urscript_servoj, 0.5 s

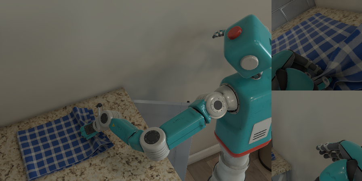R joints 33 49 -7 112 117 -57 13, 326 -98 1107, -20 89 -40, 83 37 41, 63, tips 10 -8 81, 14 69 82, 3 70 83, -8 70 80, -19 69 68. L joints -42 72 39 86 40 -50 99, 275 522 924, 47 1 -88, -2 -100 -1, 0, tips 14 -22 81, 12 -32 80, 4 -29 43, -7 -26 39, -14 -26 35. Torso joints 378. Camera -505 653 1920, 64 -28 -71, -42 -91 -2
servoj([0.5697, 0.8570, -0.1222, 1.9616, 2.0411, -0.9931, 0.2247]) # right
rq_move(0) # right
set_thumb([0.010, -0.008, 0.081]) # right
set_index([0.014, 0.069, 0.082]) # right
set_middle([0.003, 0.070, 0.083]) # right
set_ring([-0.008, 0.070, 0.080]) # right
set_little([-0.019, 0.069, 0.068]) # right
servoj([-0.7329, 1.2517, 0.6888, 1.4955, 0.6907, -0.8789, 1.7363]) # left
rq_move(255) # left
set_thumb([0.014, -0.022, 0.081]) # left
set_index([0.012, -0.032, 0.080]) # left
set_middle([0.004, -0.029, 0.043]) # left
set_ring([-0.007, -0.026, 0.039]) # left
set_little([-0.014, -0.026, 0.035]) # left
set_torso([0.378])

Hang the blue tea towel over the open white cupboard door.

servoj([0.5671, 0.8578, -0.1200, 1.9635, 2.0421, -0.9928, 0.2242]) # right
servoj([-0.7446, 1.2295, 0.9683, 1.5957, 0.7672, -1.1196, 1.5622]) # left
set_thumb([0.012, -0.037, 0.075]) # left
set_index([0.014, -0.019, 0.075]) # left
set_middle([0.004, -0.029, 0.042]) # left
set_ring([-0.007, -0.027, 0.037]) # left
set_little([-0.014, -0.027, 0.034]) # left
